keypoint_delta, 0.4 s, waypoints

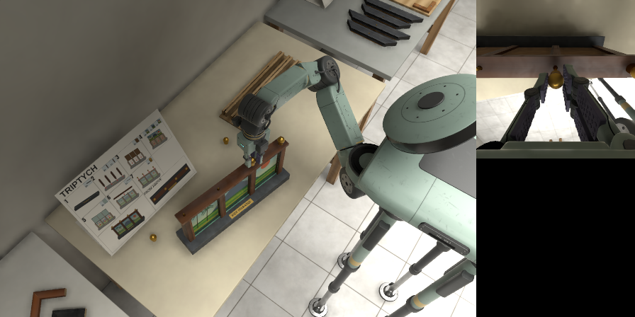R 42 1101 679, 0 100 0, 76 0 65, 21. Base. Camera 1360, 0 85 53, 100 0 0

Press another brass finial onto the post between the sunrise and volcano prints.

R496507504507500506492500494 B500500500
